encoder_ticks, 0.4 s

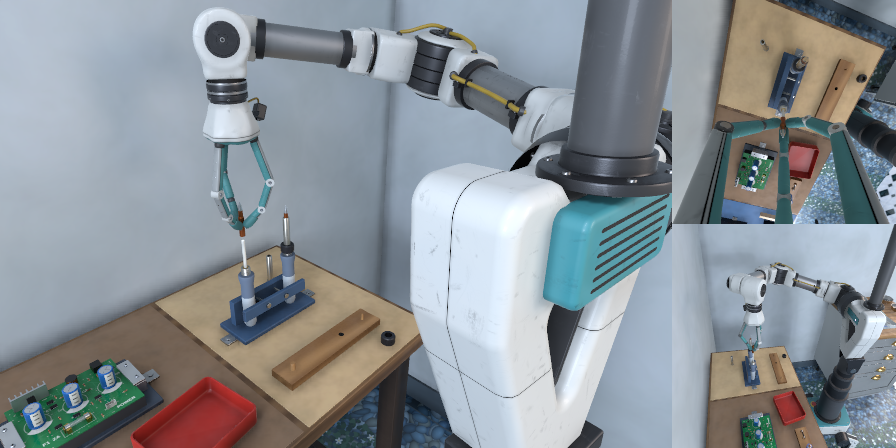R joints 105 18 -87 84 -81 98 67, 528 41 225, 0 -1 -100, -100 2 0, 5, tips 0 -12 199, 8 4 199, -5 3 199. Torso joints 294. Base. Camera -129 336 564, 72 -54 -44, -60 -80 1
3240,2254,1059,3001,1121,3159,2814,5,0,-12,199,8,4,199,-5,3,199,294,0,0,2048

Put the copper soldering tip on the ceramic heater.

3231,2256,1054,3008,1113,3150,2818,0,0,-4,196,0,-3,195,1,-3,196,294,0,0,2048
